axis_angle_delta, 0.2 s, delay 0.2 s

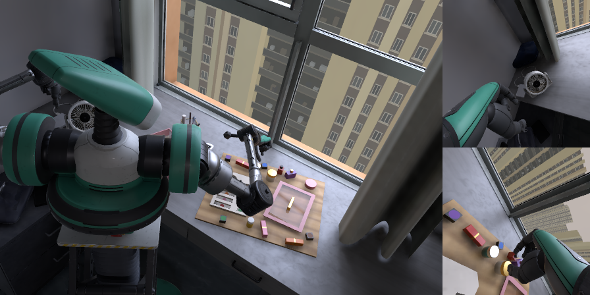R 447 -546 929, -15 -35 -92, 91 -42 1, 14, tips 15 27 124, 15 67 126, 7 44 74, -10 40 66, -22 39 59. L 453 281 1142, 0 -1 -100, -99 -17 0, 23, tips 15 -21 124, 15 -73 126, 7 -44 74, -10 -40 66, -22 -39 60. Base. Camera -741 -182 2046, 73 -11 -67, -4 -99 13

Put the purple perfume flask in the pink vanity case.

right position: -0.1 -10.1 -1.6; rotation: 0.19 -0.05 -0.98 0.8; gripper: 1.3; thumb: 0.0 -0.1 0.0; index: -0.1 0.0 0.0; middle: 0.0 0.0 0.0; ring: 0.0 -0.1 -0.1; little: 0.0 0.1 -0.1
left position: 0.0 0.0 0.0; gripper: 2.4; thumb: 0.0 0.0 0.0; index: 0.0 0.0 0.0; middle: 0.0 0.0 0.0; ring: 0.0 0.0 -0.1; little: 0.1 0.0 0.0
base: 0.0 0.0 0.0
